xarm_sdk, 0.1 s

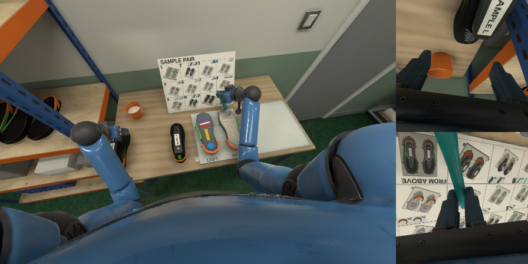R 638 -234 130, 70 36 -62, -47 88 -3, 15. L 472 309 144, 51 12 -85, -3 99 13, 94. Base. Head -10 60. Camera 95 -12 702, 49 -9 -87, -18 -98 0
right.set_servo_cartesian([638.4, -233.7, 129.8, -176.8, 51.9, -149.2])
right.set_gripper_position(132)
left.set_servo_cartesian([472.3, 308.9, 144.2, 171.6, 30.6, 177.2])
left.set_gripper_position(850)
base.move(0.0, 0.0, 0.0)
head.move(-10.2, 60.1)

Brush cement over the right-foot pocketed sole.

right.set_servo_cartesian([636.0, -217.9, 131.3, -176.4, 52.8, -139.2])
right.set_gripper_position(3)
left.set_servo_cartesian([472.5, 309.0, 144.0, 171.6, 30.6, 177.2])
head.move(-10.3, 60.0)
